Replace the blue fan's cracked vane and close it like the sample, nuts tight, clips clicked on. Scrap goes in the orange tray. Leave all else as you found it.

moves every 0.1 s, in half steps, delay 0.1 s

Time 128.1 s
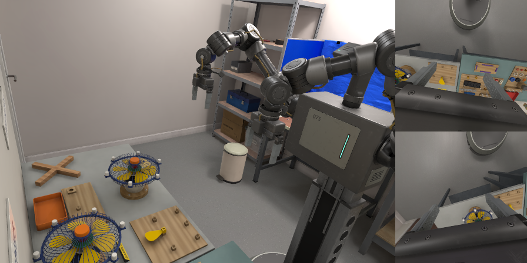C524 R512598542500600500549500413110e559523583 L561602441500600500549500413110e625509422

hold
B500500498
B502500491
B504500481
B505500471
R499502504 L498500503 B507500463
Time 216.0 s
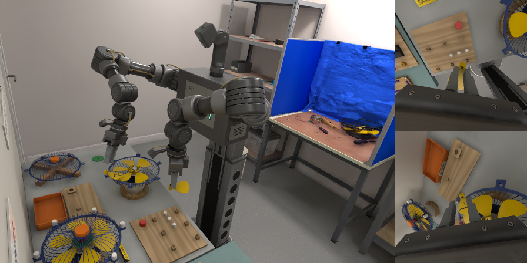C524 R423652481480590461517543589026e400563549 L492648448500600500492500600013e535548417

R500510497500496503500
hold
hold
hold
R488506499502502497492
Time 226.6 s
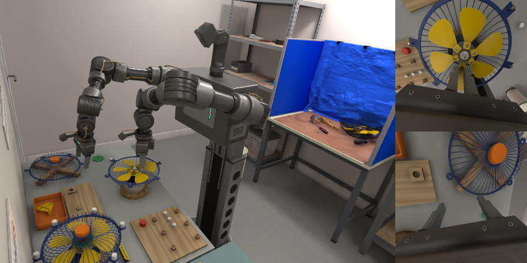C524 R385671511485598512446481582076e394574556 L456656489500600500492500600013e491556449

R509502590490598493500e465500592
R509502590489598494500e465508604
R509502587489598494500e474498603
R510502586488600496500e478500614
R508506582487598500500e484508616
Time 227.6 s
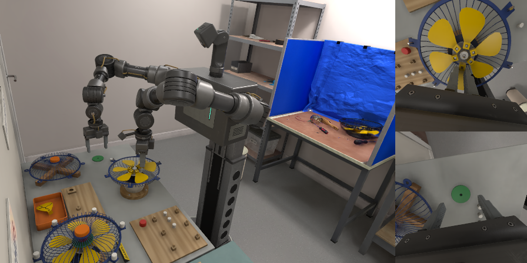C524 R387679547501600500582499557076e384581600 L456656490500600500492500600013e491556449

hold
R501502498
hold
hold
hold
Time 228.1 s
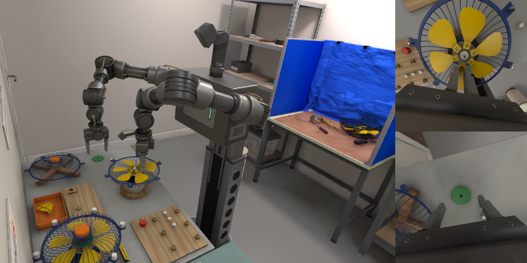C524 R387680547500600500582500557076e384582600 L456656490500600500492500600013e491556449

hold
hold
L500500500
L499500502
L499502502
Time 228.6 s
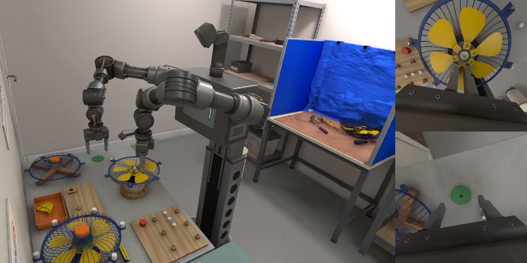C524 R387680546500600500582500557076e384582600 L456656490500600500492500600013e490556449

hold
L500504500
L500506500
L500508500
L500508500
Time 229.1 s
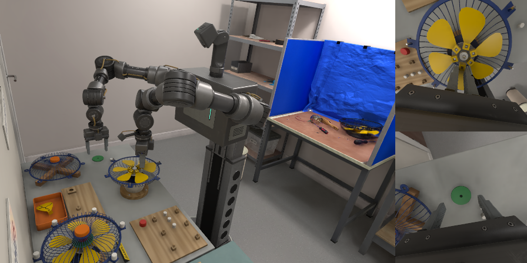C524 R387680546500600500582500557076e384582600 L456658490500600500492500600013e490557449

L501508498
L501510498
L500510500
L500510500
L500508500
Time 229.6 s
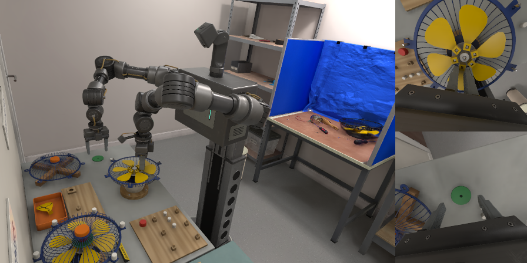C524 R387680546500600500582500557076e384582600 L456660490500600500492500600013e489559449

L500506500
hold
hold
hold
L500498500500498500510
L500498500500498500508
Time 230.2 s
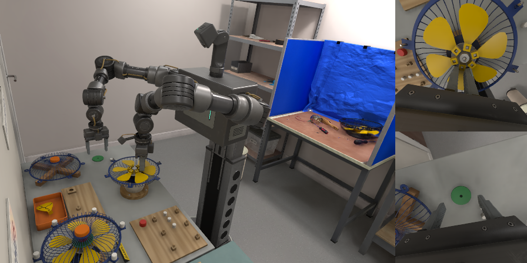C524 R387680546500600500582500557076e384582600 L456661490500600500491500600013e489560449

hold
hold
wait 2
L502494501
L502484501
L502470494500490500500
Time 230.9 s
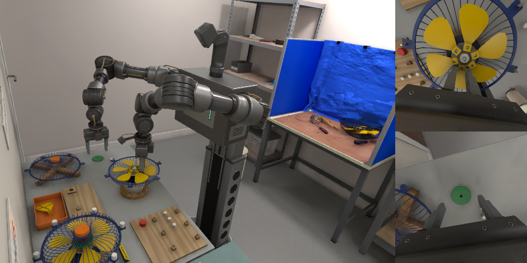C524 R387680546500600500582500557076e384582600 L456660490500600500491500600021e489558449

L505456481500474500500
L509456462500450500500e531470473
Re499506504 L513466440500424500500e540480458
L517482425500408500519e544496446
L518494418500402500500e547508443
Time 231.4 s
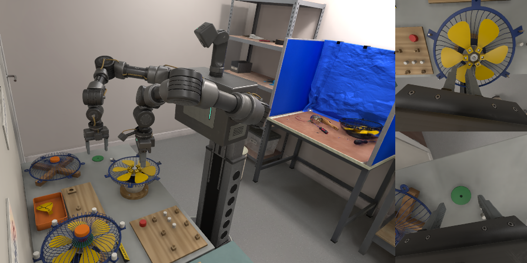C524 R387680547500600500582500557076e384583600 L458651479500600500444500583021e498553441

L516498417500402500500
L519500416500404500500
L518500418500404500500
L518500418498402499500
L518502418498402499500e543514460
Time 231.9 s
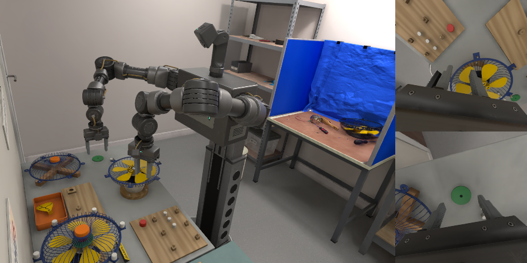C524 R387680546500600500582500557076e384583600 L462650460500600500402500520040e510558427

L518508421500404500500e545514461
L517522425500404500500
L514538433500402500500
L512558449498402499500
L507572468500402500500
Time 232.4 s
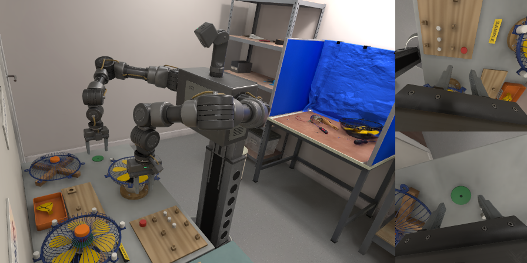C524 R387680546500600500582500557076e384583600 L467658440500600500427500432040e519566418

L504580485500404500500e495562491
L501580496500406500500e491564495
L500568500500424500500
L502552501500454500500
L500532500499478502500
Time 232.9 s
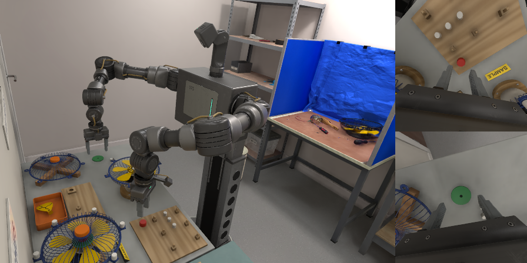C524 R387680546500600500582500557076e384583600 L467675438500600501485501401040e518581416

L500516500
hold
hold
L502500501
hold
hold
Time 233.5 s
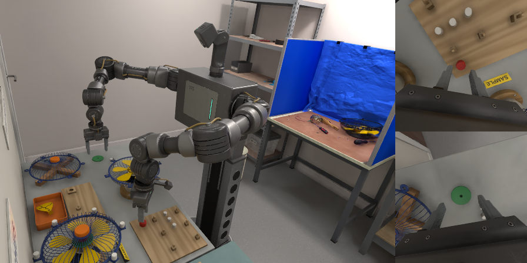C524 R387680546500600500582500557076e384583600 L467678438500600500491500400040e518583416

hold
R500514500 L500506500500480500500
R500528500 L502514501500464500500
R502540501 L502528501500470500500
R500540500 L500538500
R500532500 L500538500
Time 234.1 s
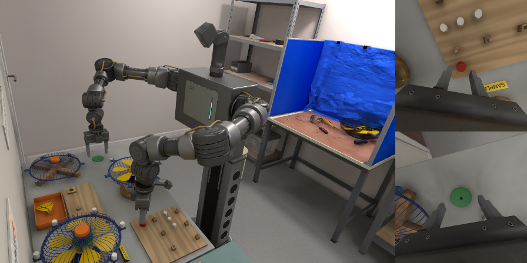C524 R387686546500600500582500557076e384587599 L467682438500600500508500400040e518588416

R500518500 L500528500
R502510501 L500518500
R502506501500500500460 L502510501500500500460
R500502500500500500460
R500500500500500500460
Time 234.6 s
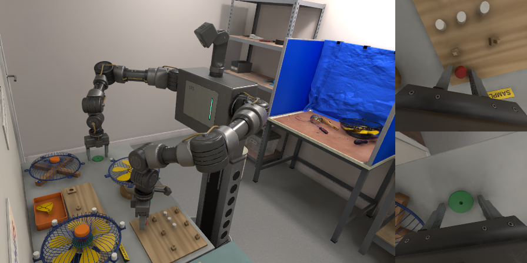C524 R387690546500600500582500557073e384589598 L467688438500600500508500400036e517591417

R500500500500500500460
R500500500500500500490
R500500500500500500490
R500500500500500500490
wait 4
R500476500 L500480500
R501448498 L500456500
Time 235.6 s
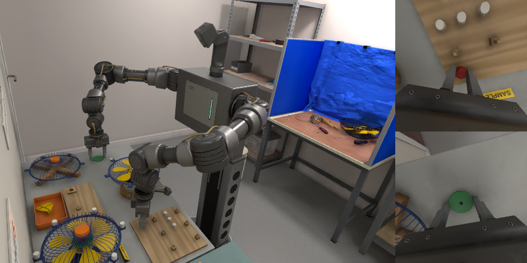C524 R387690546500600500582500557057e384589599 L467687438500600500508500400025e517590417

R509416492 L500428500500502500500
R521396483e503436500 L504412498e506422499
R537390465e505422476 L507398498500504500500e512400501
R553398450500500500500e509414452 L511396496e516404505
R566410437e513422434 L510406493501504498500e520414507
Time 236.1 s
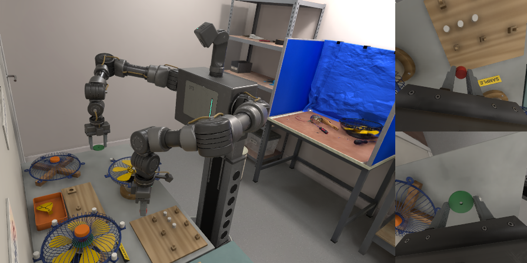C524 R392667542500600500582500557057e385572596 L468667438499600500506500400025e520571416

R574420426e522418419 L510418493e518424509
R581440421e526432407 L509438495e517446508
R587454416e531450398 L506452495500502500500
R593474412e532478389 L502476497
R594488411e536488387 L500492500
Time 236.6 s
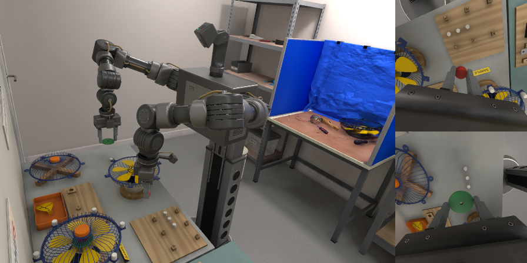C524 R415650520500600500582500557057e392557571 L470649436500600500504500400025e524558418

R595498409e543496384 L500500500
R595502409e552498386
R593502412
R591500414
R577506426
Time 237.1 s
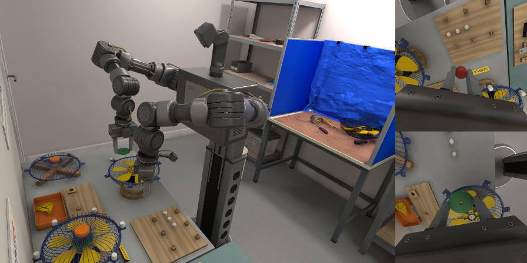C524 R437650500500600500582500557057e406557543 L470649436500600500504500400025e524558418

R561516441
R537524465
R514526485
R501520498
hold
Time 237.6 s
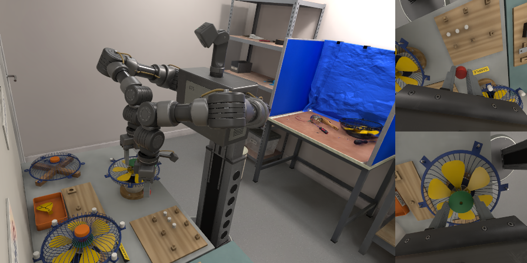C524 R448655489500600500582500557057e412562533 L470649436500600500504500400025e524558418

R500502500
hold
hold
hold
hold
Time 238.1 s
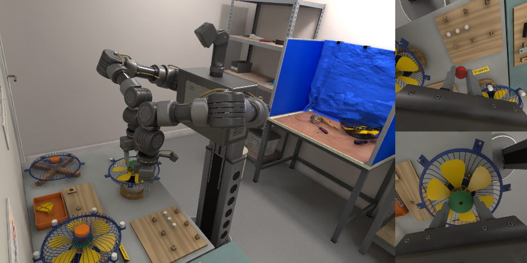C524 R448655489500600500582500557057e412562533 L470649436500600500504500400025e524558418

R500504503
R502510501
R502514501
R500514500
R500510500
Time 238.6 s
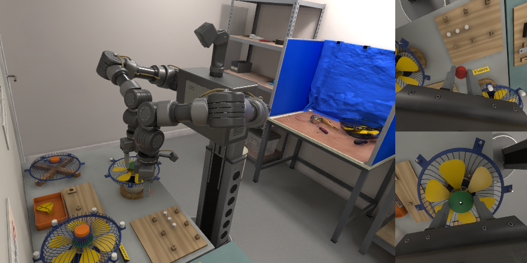C524 R448658489500600500582500557057e412564532 L470649436500600500504500400025e524558418

R500508500
R500506500
R500506500500498500516
R500504500
R500502500500500500500
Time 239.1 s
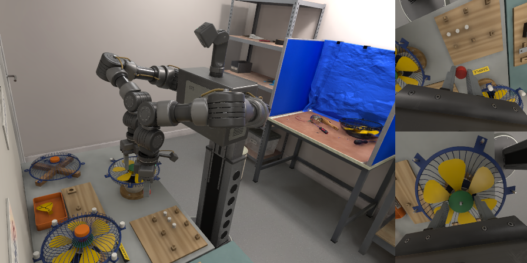C524 R448659489500600500582500557073e412565532 L470649436500600500504500400025e524558418

hold
hold
hold
R499476502e504476505
R489454504
R453448512500502500500
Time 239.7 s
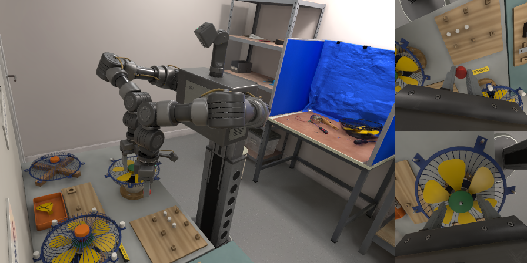C524 R447655489500600500582500557073e412561533 L470649436500600500504500400025e524558418

R415460523500506500487 L498498506
R382478528500508500500 L488500526
R373492531500506500500 L477500550
R370500531500506500500e460498565 L463500580
R370500531500506500500e467498560 L454500606
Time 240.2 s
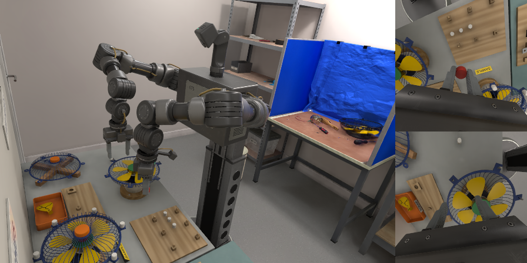C524 R423650495501600500585500553060e401558550 L467649443500600500504500400025e518558421

R370500531502506501500e471502554 L449500622
R372504533499506502500e475508546 L448498627
R372508533499508502500e479510537 L447500625
R371512530499508502500 L449502622
R371514530502506501500 L456508607
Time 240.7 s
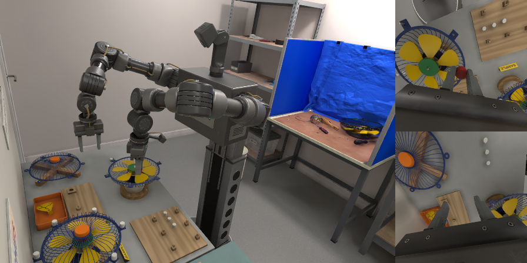C524 R387651503501600500588500548060e395560561 L453649476500600500504500400025e496559439

R374516529502506501500 L465512584
R375518528500506503500 L478522551
R382522525499506502500 L490528523
R402532523499506502500 L498522506
R425540516500506503500
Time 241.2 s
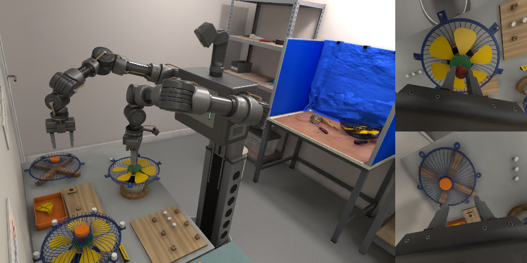C524 R358655510501600500590499543060e394569558 L447654489500600500504500400025e488564449

R457544507e504554472
R486538502e501548483 Le502490504
R500526500
hold
R501502498
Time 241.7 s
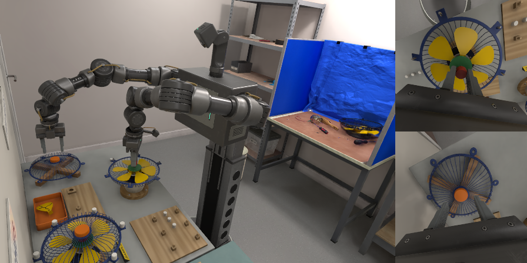C524 R350664512500600500591500542060e394578554 L447655489500600500504500400025e488563449

hold
hold
hold
R500500500
hold
hold
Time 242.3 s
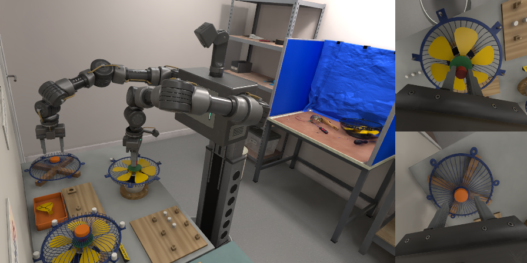C524 R351664511499600500591501542060e394578554 L447655489500600500504500400025e488563449

L503502500
L504506501
L504510501
L503510500
L500510500
L500508500
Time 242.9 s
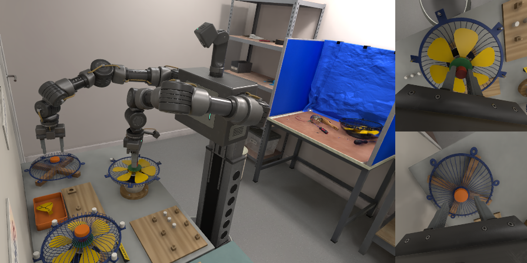C524 R351664511499600500591501542060e394578554 L448656489500600500504500400025e488564449

hold
L501502498500508500500
L501502498500546500500
L500502497500590500500
L500502497500616500500
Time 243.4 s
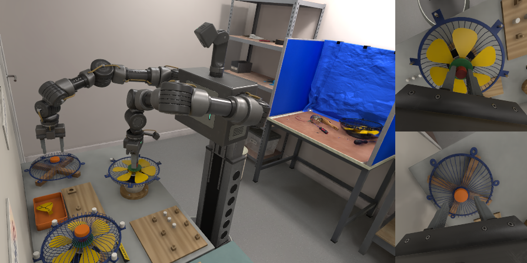C524 R351664511499600500591501542060e394578554 L448657489500600500473500404025e488563449

L500502497500620500500e500474513
L500502497500620500500
L498502496500622500500
L498502496500622500500e501470518
L498502496500620500500
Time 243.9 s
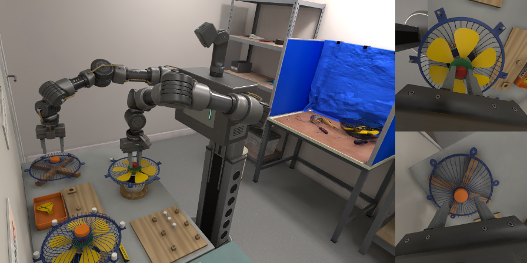C524 R351664512499600500591501542060e394578554 L448657489500600500406500465025e488557453

L497502498500620500500
L497502498500622500500
L497502498500622500500e499474524
L497502498500622500500
L497502498499620502500e499490512
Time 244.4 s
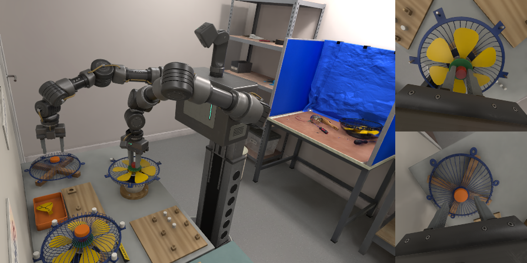C524 R351664512499600500591501542060e394578554 L447657489501600500431500573025e488551458

L496502499499620502500
L497502500500620500500e497502500
L497502500502620501500
L497502500502622501500e499508494
L497502500502622501500
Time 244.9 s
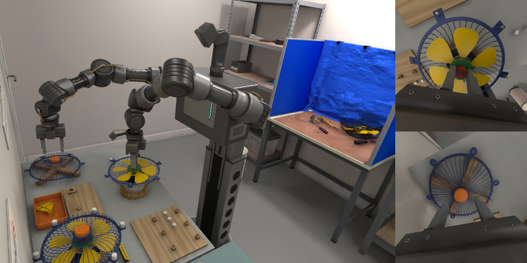C524 R351664511499600500591501542060e394578554 L447657489501600500519500598025e487550459

L497502500502622501500e501504496
L499502502502620501500e500500500
L499502502502620501500e501504496
L500502500500622500500e501500498
L500502500500622500500e501504496
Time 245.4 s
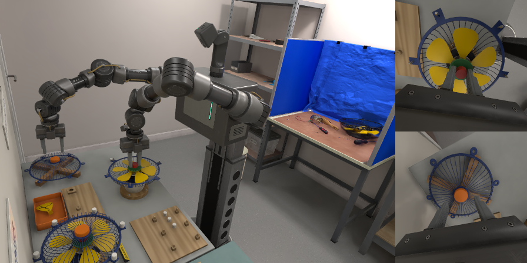C524 R351664511499600500591501542060e394578554 L448657489500600500595500531025e488550459

L500502500500612500500
L500502500500574500500
hold
L499502502500506500500
hold
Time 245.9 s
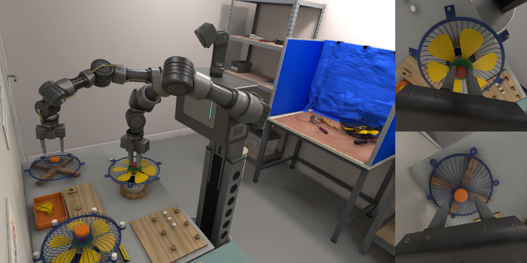C524 R351664511499600500591501542060e394578554 L448657489500600500595500468025e488549460

hold
L500500500
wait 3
L500500500500498500510
L499502502500488500508
L499502502500450500500
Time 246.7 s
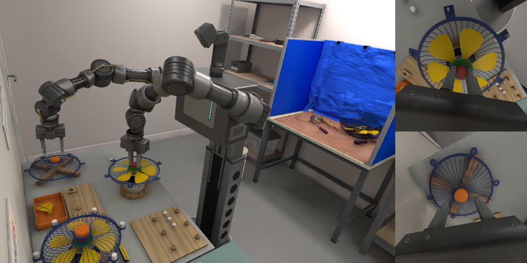C524 R351664511499600500591501542060e394578554 L448657489500600500595500470035e488549459

L500500500500408500500
L501498498500384500500
L501500498500380500500
L500500500500378500500
L500500500500378500500e501522483
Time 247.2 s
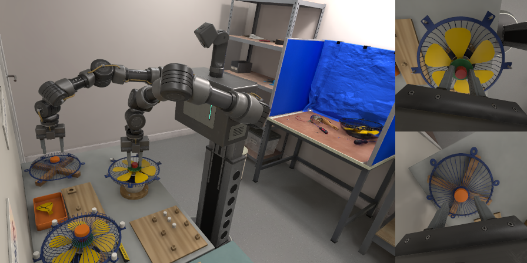C524 R351664511499600500591501542060e394578554 L448658489500600500581500559033e487556454

L500500500500380500500
L500500500500382500500
L500500500500380500500
L501500498500378500500
L501500498498378499500
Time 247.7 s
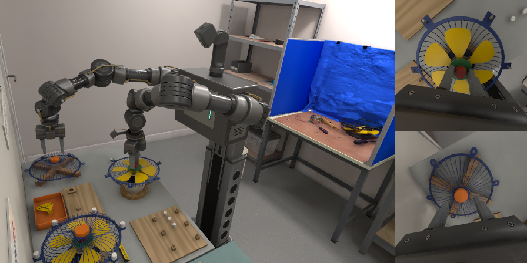C524 R351664511499600500591501542060e394578554 L447658489500600501488499599033e488562450

L500498500498378499500e498520493
L500498500500378500500e498508499
L500500500500380500500e501500498
L500500500500380500500
L500500500498380499500e499500502
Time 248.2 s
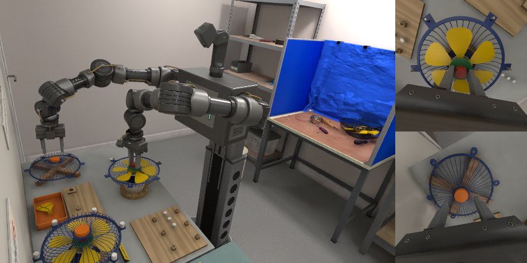C524 R351664511499600500591501542060e394578554 L447657489500600500407500537033e487566449

L501500498498380499500e499494504
L500500500500380500500e500492503
L502500501500380500500e500500500
L500498500500378500500
L501498498500378500500e501500498
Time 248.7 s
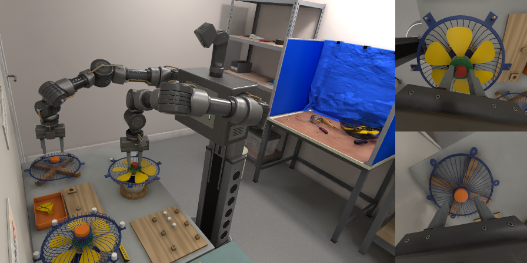C524 R351664511499600500591501542060e394578554 L447657489500600500416500445033e487566449

L500500500500380500500e500500500
L500500500500380500500e500502500
L502500501500388500467e500500500
L501500498500428500500
L500498500500474500500
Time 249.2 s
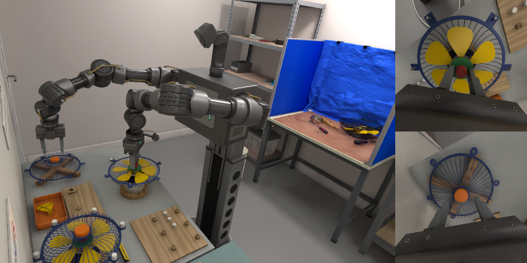C524 R351664511500600500591501542060e394578554 L447657489500600500501500400028e487565449

hold
L500500500500512500500
L500500500500552500500e501484506
L500500500500594500500
L501500498500616500500
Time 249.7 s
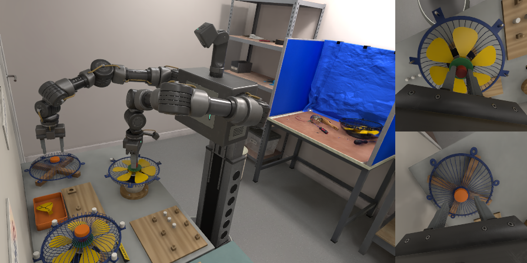C524 R351664511499600500591501542060e394578554 L447657489500600500483500401025e487563450

L501500498500618500500e502472514
L500500497500620500500
L500500497500620500500
L500500497500622500500e501474516
L500500497500622500500
